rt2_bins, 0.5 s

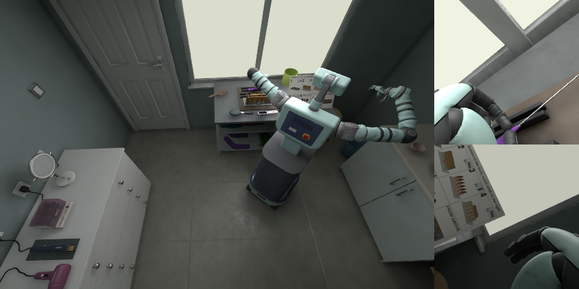R 589 -258 1065, 38 12 -92, 49 82 30, 72, tips 13 -3 105, 17 81 105, 4 82 105. L 457 616 788, 0 0 -100, -43 -90 0, 0, tips 14 -32 90, 16 -45 92, 5 -38 53. Base. Camera -936 -106 1996, 41 39 -82, 65 -76 -4

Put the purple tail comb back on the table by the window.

0 128 128 128 128 128 128 26 128 128 128 128 128 128 128 128 128 128 128 146 128 128 128 254 128 128 128 128 128 128 128 128 128 128 128 128
